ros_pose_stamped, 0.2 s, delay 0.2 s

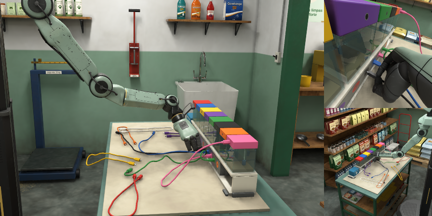R 722 -207 44, 38 -9 -92, -15 -99 3, 0, tips 21 46 129, 25 64 133, 8 54 76, -14 52 68. Base. Camera 31 -1440 595, 37 90 -24, 93 -37 2
pose: {position: {x: 0.7215, y: -0.2068, z: 0.0441}, orientation: {x: 0.977, y: -0.073, z: 0.196, w: 0.029}}
gripper: {position: 0.0000}
thumb: {thumb_x: 0.0214, thumb_y: 0.0462, thumb_z: 0.1290}
index: {index_x: 0.0246, index_y: 0.0643, index_z: 0.1328}
middle: {middle_x: 0.0082, middle_y: 0.0540, middle_z: 0.0757}
ring: {ring_x: -0.0135, ring_y: 0.0515, ring_z: 0.0675}
base: {forward: 0.0000, left: 0.0000, turn_left: 0.000}

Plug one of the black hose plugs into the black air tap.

pose: {position: {x: 0.7292, y: -0.2058, z: 0.0515}, orientation: {x: 0.976, y: -0.067, z: 0.206, w: 0.029}}
gripper: {position: 0.0003}
thumb: {thumb_x: 0.0267, thumb_y: 0.0737, thumb_z: 0.1091}
index: {index_x: 0.0317, index_y: 0.0357, index_z: 0.1084}
middle: {middle_x: 0.0081, middle_y: 0.0540, middle_z: 0.0749}
ring: {ring_x: -0.0136, ring_y: 0.0515, ring_z: 0.0676}
base: {forward: 0.0001, left: 0.0000, turn_left: 0.000}
